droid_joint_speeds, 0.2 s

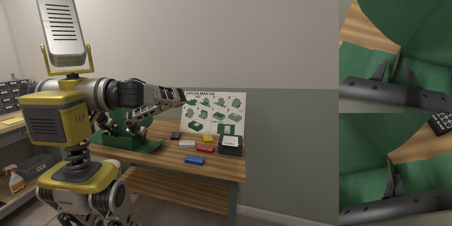R joints 76 26 -115 114 33 -79 115, 414 -92 25, 52 -9 -85, -18 -98 0, 2. L joints 68 45 -99 116 30 -65 78, 458 131 56, 56 -11 -82, -18 -98 0, 45. Torso joints 458. Base. Camera -550 -502 519, 93 22 -30, 22 -98 -5

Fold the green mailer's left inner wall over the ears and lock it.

[0.00, 0.00, 0.00, -0.01, 0.00, 0.01, -0.01, 1.00, 0.26, 0.33, 0.15, 0.56, 0.45, -0.35, -0.15, 0.59, 0.000, 0.000, 0.000, 0.00]
